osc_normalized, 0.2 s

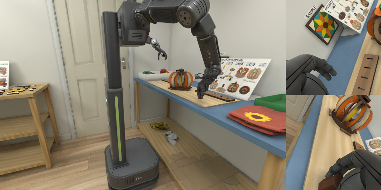R 360 -377 854, 0 0 -100, 43 90 0, 23, tips 12 19 105, 21 54 106, 5 56 105, -8 34 51, -18 33 46. L 482 347 1061, 0 0 -100, -83 56 0, 58, tips 13 -4 105, 20 -74 105, 5 -75 105, -9 -34 55, -18 -33 50. Base. Camera -242 -980 1088, 34 90 -28, 94 -35 -1

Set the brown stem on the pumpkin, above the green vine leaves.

[0.000, 0.000, 0.006, 0.000, 0.000, 0.000, 0.79, 0.006, 0.003, 0.000, 0.000, 0.000, 0.000, 0.000, 0.000, 0.000, 0.001, 0.003, -0.009, 0.000, 0.000, -0.007, 0.000, 0.000, 0.000, 0.000, 0.000, 0.000, -0.43, 0.000, 0.000, 0.000, 0.000, 0.000, 0.000, 0.000, 0.000, 0.000, 0.000, 0.000, 0.000, 0.000, 0.000, 0.000, 0.000, 0.000, 0.000]
